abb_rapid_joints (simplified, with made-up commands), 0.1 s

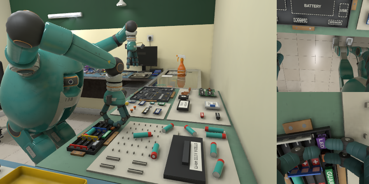R joints 129 71 -109 115 102 -67 71, 462 -200 16, -4 -1 -100, 99 -13 -4, 6, tips 0 -13 130, 12 11 131, -12 9 130. L joints 105 104 -49 126 -62 102 -35, 367 313 203, 0 0 -100, 0 -100 0, 126, tips 0 75 145, 12 -74 147, -12 -74 147. Torso joints 373. Base. Camera 767 -859 327, -29 93 -24, 96 29 -2
T_ROB_R: MoveAbsJ [129.1,71.4,-109.2,114.6,101.7,-66.7,71.3], v10, fine, tool0;
T_ROB_R: g_MoveTo 5.7;
T_ROB_R: Set_thumb [0.0,-13.0,130.1];
T_ROB_R: Set_index [11.5,11.0,130.6];
T_ROB_R: Set_middle [-11.5,8.5,129.6];
T_ROB_L: MoveAbsJ [105.3,103.5,-49.2,126.4,-62.2,101.7,-35.5], v10, fine, tool0;
T_ROB_L: g_MoveTo 126.1;
T_ROB_L: Set_thumb [0.0,75.1,145.4];
T_ROB_L: Set_index [11.5,-74.1,146.5];
T_ROB_L: Set_middle [-11.5,-74.1,146.5];
Set_torso [373.1];
Set_base [0.0,0.0,0.0];

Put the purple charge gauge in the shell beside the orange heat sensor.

T_ROB_R: MoveAbsJ [128.9,71.4,-109.2,114.6,101.5,-66.4,71.3], v30, fine, tool0;
T_ROB_R: g_MoveTo 1.8;
T_ROB_R: Set_thumb [0.0,-10.8,128.2];
T_ROB_R: Set_index [11.5,7.4,129.0];
T_ROB_R: Set_middle [-11.5,8.4,129.6];
